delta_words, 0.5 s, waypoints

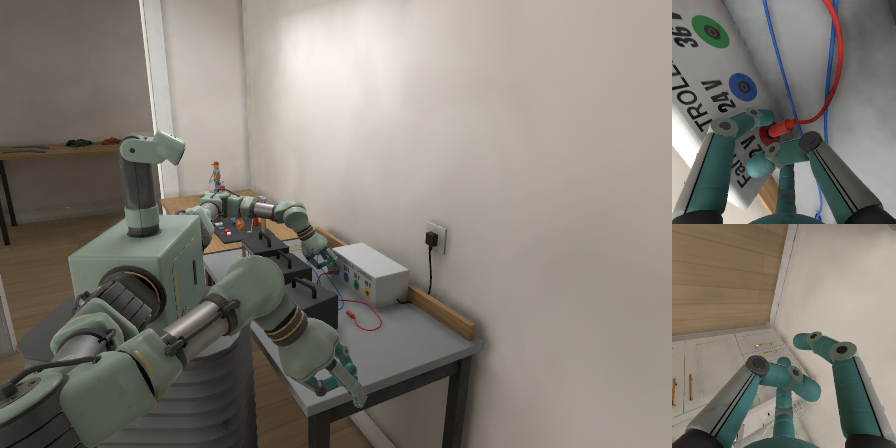R 25 469 579, 56 82 11, 80 -57 15, 31, tips 0 28 102, 19 10 146, -18 10 147. L -12 643 1428, 51 86 -1, -77 45 -46, 39, tips 0 -29 103, 19 -10 146, -30 -12 147. Base. Camera 685, 0 31 95, 100 -1 0

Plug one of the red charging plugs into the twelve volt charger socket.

R tipaway 0 open 1t500500499i499500499m500500500 L left 16 down 1 near 12 tipaway 0 close 8i500500500m513501500 B500500500
